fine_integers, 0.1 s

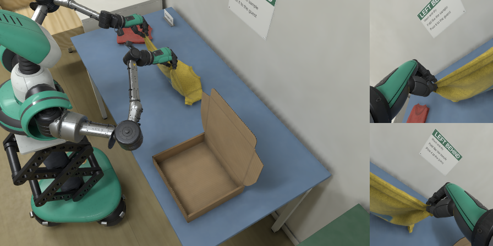R 614 -119 262, 45 0 -89, 89 0 45, 0, tips 14 39 125, 21 52 126, 4 52 126, -13 47 122, -28 49 110. L 613 138 262, 44 0 -90, -90 0 -44, 0, tips 16 -36 125, 23 -50 126, 4 -49 127, -13 -47 122, -28 -49 110. Base. Camera 133 -1047 1194, 31 52 -80, 86 -50 1
61399,-11938,26212,19674,19601,4690,0,1447,3933,12490,2114,5241,12627,432,5159,12586,-1260,4725,12170,-2778,4925,10958,61269,13836,26163,-19656,19698,-4608,0,1556,-3633,12466,2254,-5018,12565,411,-4900,12689,-1255,-4687,12176,-2792,-4881,10954,0,0,0

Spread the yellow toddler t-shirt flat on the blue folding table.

59381,-11998,24637,19878,19812,4380,0,1667,5948,11723,2000,3971,12158,462,4648,12346,-1260,4796,12169,-2771,4922,10958,59263,13907,24493,-19871,19912,-4274,0,1732,-5626,11703,2042,-3971,12196,472,-4141,12293,-1255,-4758,12175,-2793,-4877,10954,1,5,1
